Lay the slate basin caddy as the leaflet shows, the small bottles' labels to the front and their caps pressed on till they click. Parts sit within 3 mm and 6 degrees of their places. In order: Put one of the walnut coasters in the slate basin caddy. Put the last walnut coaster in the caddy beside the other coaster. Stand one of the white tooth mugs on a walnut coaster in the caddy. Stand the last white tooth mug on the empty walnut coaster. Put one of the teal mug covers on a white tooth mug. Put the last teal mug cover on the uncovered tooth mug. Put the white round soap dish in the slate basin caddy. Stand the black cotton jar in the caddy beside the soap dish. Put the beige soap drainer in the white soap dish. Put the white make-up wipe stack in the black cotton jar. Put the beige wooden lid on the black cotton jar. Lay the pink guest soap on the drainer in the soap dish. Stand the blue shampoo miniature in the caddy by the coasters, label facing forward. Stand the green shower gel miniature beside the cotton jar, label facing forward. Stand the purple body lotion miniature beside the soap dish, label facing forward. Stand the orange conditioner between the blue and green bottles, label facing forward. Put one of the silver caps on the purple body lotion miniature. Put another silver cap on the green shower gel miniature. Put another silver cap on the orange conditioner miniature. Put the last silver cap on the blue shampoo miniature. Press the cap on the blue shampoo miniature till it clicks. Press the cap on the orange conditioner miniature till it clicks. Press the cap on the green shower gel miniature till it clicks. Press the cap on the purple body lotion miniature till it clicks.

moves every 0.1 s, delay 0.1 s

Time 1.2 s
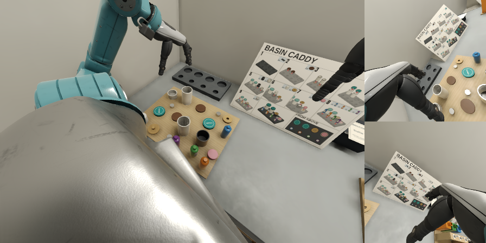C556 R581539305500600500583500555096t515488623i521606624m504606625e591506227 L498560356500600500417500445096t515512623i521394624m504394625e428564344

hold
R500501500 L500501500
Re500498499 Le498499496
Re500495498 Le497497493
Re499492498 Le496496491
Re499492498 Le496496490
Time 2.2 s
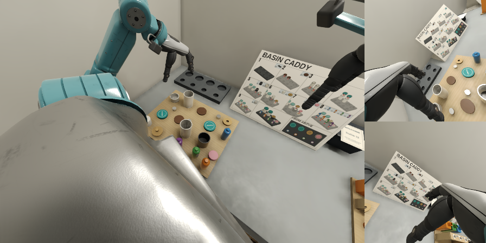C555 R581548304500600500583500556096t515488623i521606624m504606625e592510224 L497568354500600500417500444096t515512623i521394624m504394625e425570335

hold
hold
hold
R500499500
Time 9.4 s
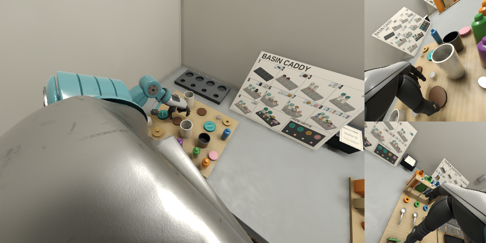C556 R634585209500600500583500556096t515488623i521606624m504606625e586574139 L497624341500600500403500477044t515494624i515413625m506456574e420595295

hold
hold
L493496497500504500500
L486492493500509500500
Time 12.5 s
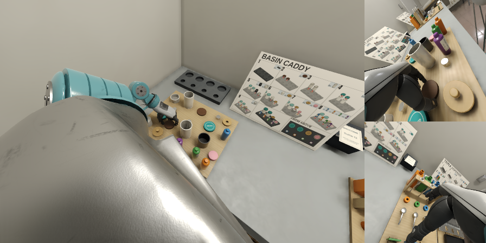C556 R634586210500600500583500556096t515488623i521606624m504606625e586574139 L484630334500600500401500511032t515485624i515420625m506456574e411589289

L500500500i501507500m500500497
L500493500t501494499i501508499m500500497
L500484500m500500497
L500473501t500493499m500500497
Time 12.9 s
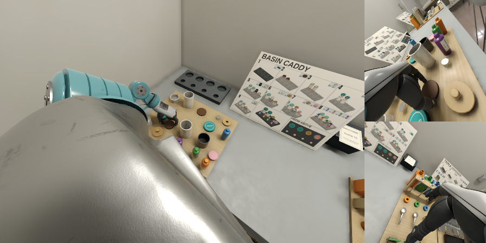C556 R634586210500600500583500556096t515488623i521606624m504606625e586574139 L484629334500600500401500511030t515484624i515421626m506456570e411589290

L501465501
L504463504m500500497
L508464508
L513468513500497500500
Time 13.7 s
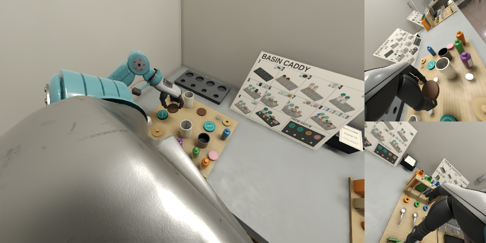C556 R634586209500600500583500556096t515488623i521606624m504606625e586574139 L491604342499600500400499500030t515484624i515422625m506456565e413583309

L532494532500482499500
L534497533501482499500
L534499534501481500500t501492500i500506500m500499499
L534500534500481500500e526491532
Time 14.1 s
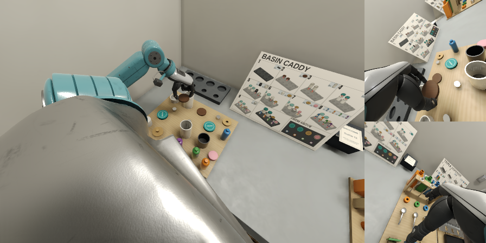C556 R634586209500600500583500556096t515488623i521606624m504606625e586574139 L504601355499600500403499474030t515484624i515422625m506456565e421580323

L535500535500482499500e529492530
L536500535501482499500e532493527
L535500534501482500500e537496523
L535500534501481500500e542503518
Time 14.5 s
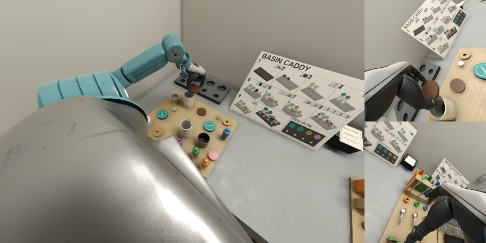C556 R634585209500600500583500556096t515488623i521606624m504606625e586574139 L519600369499600499414499449030t515483625i515421626m506455564e433575337

L535501534500482499500e547508513
L534501533500483499500
L532501529501484500500
L525501522501488500500
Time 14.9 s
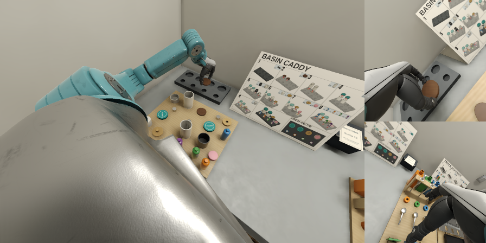C556 R634586209500600500583500556096t515488623i521606624m504606625e586574139 L533600384499600499430499428030t515483625i515421626m506455564e452576343

L518501514501492500500
L509501507
L503500502500499500500
L500500500
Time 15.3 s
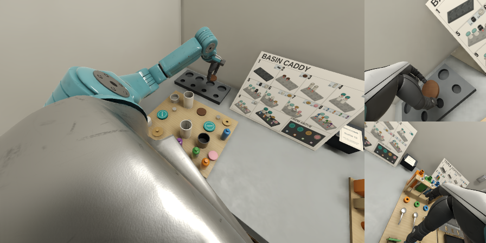C556 R634586209500600500583500556096t515488623i521606624m504606625e586574139 L541601391499600500440499420030t515483625i515421626m506455564e464577344

hold
L500501501
L498504508501500499500
L494509517
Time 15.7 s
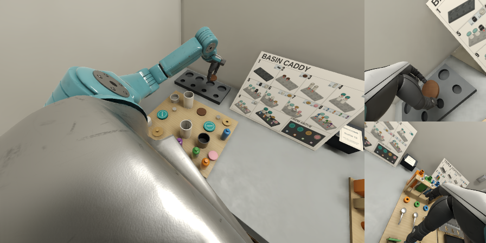C556 R634586209500600500583500556096t515488623i521606624m504606625e586574139 L541601391499600499441499420030t515483625i515421626m506455564e464577344

L490515530
L487519540
L485523546
L485526547
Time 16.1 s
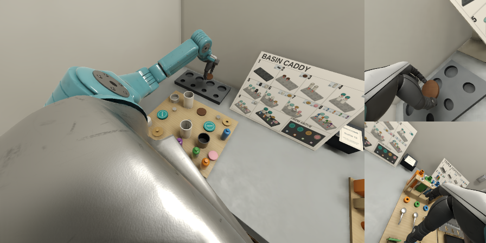C556 R634586209500600500583500556096t515488623i521606624m504606625e586574139 L538605400500600500441500420030t515483625i515421626m506455564e464576345

L486528544
L488529538
L492527524
L496521512
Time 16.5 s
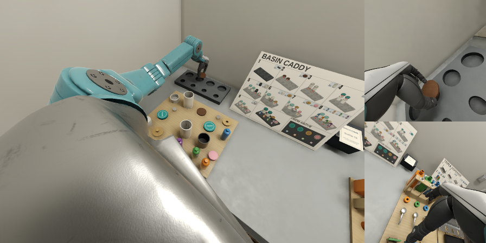C556 R634586209500600500583500556096t515488623i521606624m504606625e586574139 L531616419500600499441500420030t515483625i515421626m506455564e471573346

L499512504
hold
hold
hold
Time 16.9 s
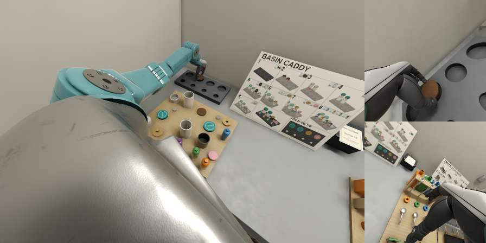C556 R634586209500600500583500556096t515488623i521606624m504606625e586574139 L530624424500600500441500420030t516483625i515421626m506455564e474573346

hold
L501502500500499500500
L501504500
L500504500
L500504500
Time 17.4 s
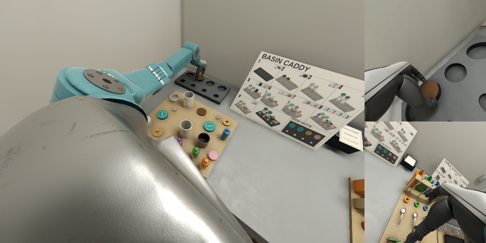C556 R634586209500600500583500556096t515488623i521606624m504606625e586574139 L530624424500600500441500419030t516483625i515421626m506455564e474573346

L500503500
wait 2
L499500500
hold
L499500500
Lt500495499i500506499
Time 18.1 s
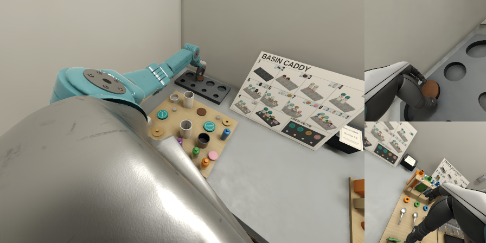C556 R634586209500600500583500556096t515488623i521606624m504606625e586574139 L530626424500600500441500419030t516483625i515421626m506455564e474574346

Lt500498500i500502500
Lt500501500i500499500
L500499500t500501500i500498500
Lt500502500i500498500
Lt500502500i500498500
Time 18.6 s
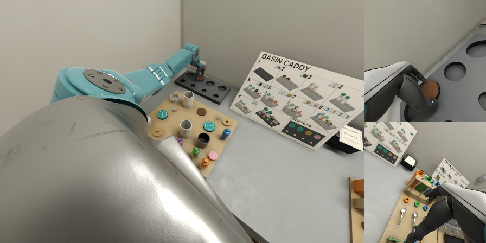C556 R634586209500600500583500556096t515488623i521606624m504606625e586574139 L530625424500600500441500419032t515485625i515419626m506455564e474574346

Lt500508500i500494500m500501504
Lt500507500i500496500m500500506
Lm500501507
Lt500502500m500500506
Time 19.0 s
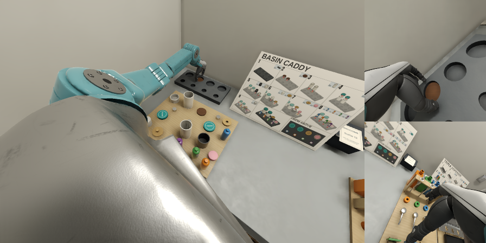C556 R634586209500600500583500556096t515488623i521606624m504606625e586574139 L530625424500600500441500419041t515491625i515415626m506456569e474574346

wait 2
Lm500500501
hold
L500498500
L500491499
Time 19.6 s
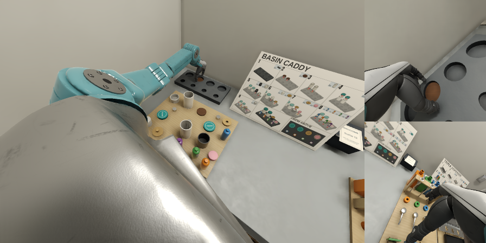C556 R634586209500600500583500556096t515488623i521606624m504606625e586574139 L530625424500600500441500419042t515493625i515415626m506456574e474574346

L500483496t500501500i501498500
L500477483
L501475469
L502478457i500499500
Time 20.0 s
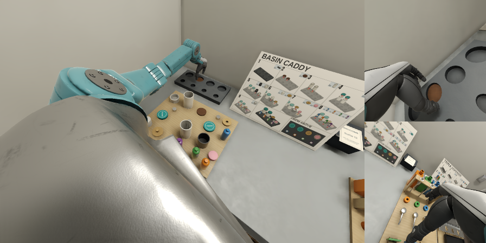C556 R634586209500600500583500556096t515488623i521606624m504606625e586574139 L530620423500600500441500419043t515493625i515414626m506456574e470574346

L502482451
L502485449
L502486448
L503487448
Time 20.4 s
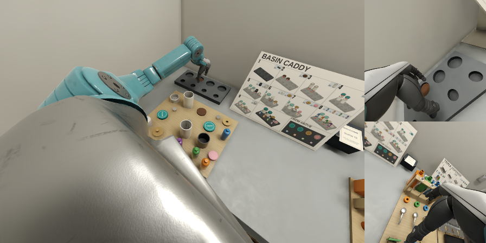C556 R634586209500600500583500556096t515488623i521606624m504606625e586574139 L531611402500600501441501419044t515493625i515413626m506456574e457578343

L503488448
L503488448
L502488449
L502489451e497503497
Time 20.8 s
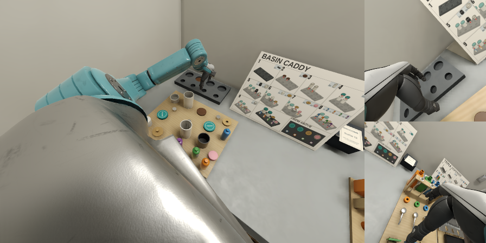C556 R634586209500600500583500556096t515488623i521606624m504606625e586574139 L532605380500600501441501419044t515493625i515413626m506456574e450580340

L502490455499501500500
L502492465
L502495477
L501497489
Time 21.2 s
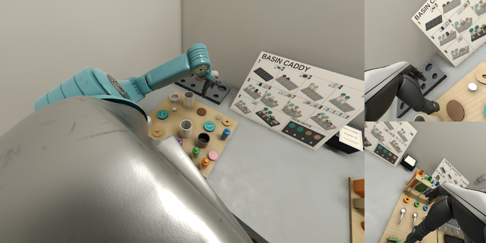C556 R634586209500600500583500556096t515488623i521606624m504606625e586574139 L532601361500600501441501419044t515493625i515413626m506456574e450582339

hold
L500500499
hold
hold
Le496489507
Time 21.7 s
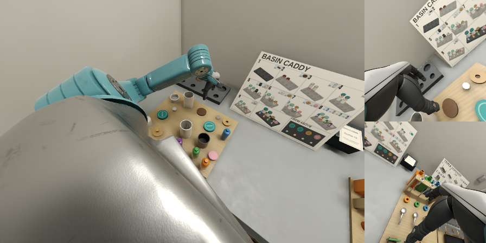C556 R634586209500600500583500556096t515488623i521606624m504606625e586574139 L533600358500600500441500419044t515493625i515413626m506456574e451583339

Le491479513
Le490474514
Le492475512
L500500500e495482508
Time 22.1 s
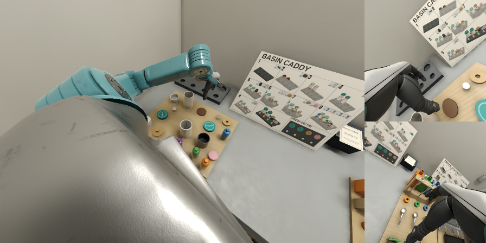C556 R634585209500600500583500556096t515488623i521606624m504606625e586574139 L533600358500600500441500419044t515493625i515413626m506456574e448575343

hold
hold
hold
L498507499
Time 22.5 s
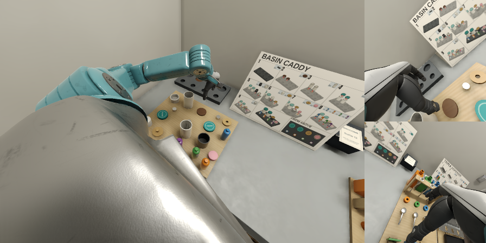C556 R634586209500600500583500556096t515488623i521606624m504606625e586574139 L533600358500600500441500419044t515493625i515413626m506456574e447571345

L496516497
L493527495
L491535494
L491540494
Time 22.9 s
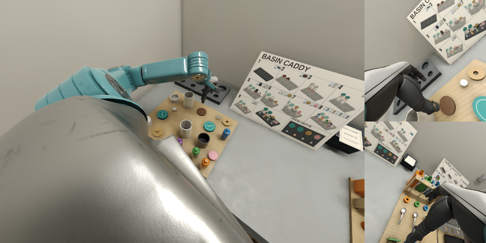C556 R634586209500600500583500556096t515488623i521606624m504606625e586574139 L531607357500600500441500419044t515493625i515413626m506456574e444572343

L492538495
L496530497
L499520499
L500510499
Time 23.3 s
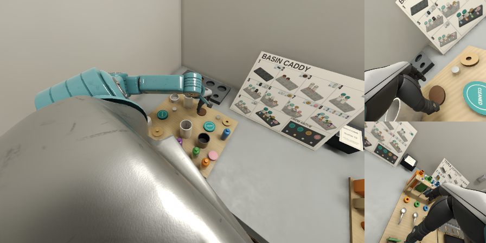C556 R634586209500600500583500556096t515488623i521606624m504606625e586574139 L528622355500600500441500419044t515493625i515413626m506456574e439576339

hold
L500500500
hold
L500501500
L499505500
